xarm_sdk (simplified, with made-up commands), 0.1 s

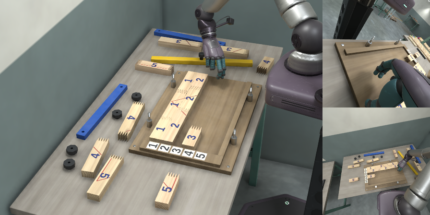R 427 -112 58, -3 3 -100, -71 70 4, 61, tips 15 9 124, 23 85 125, 6 84 125, -10 41 66, -21 39 59. Base. Camera -250 1510 1148, 41 -70 -59, -87 -49 -2
arm.set_servo_cartesian([426.8, -112.4, 57.8, 177.6, 0.1, -134.8])
arm.set_gripper_position(538)
arm.move_thumb(15.2, 8.9, 124.2)
arm.move_index(23.2, 84.7, 125.4)
arm.move_middle(6.1, 84.5, 125.2)
arm.move_ring(-9.6, 40.5, 66.0)
arm.move_little(-21.1, 39.0, 59.3)
base.move(0.0, 0.0, 0.0)

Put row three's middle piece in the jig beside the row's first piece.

arm.set_servo_cartesian([441.4, -184.5, 57.1, 178.5, 0.1, -144.8])
arm.set_gripper_position(535)
arm.move_index(23.0, 85.5, 125.4)
arm.move_middle(6.1, 84.6, 125.1)
arm.move_ring(-9.7, 40.6, 65.4)
arm.move_little(-20.9, 38.9, 59.4)
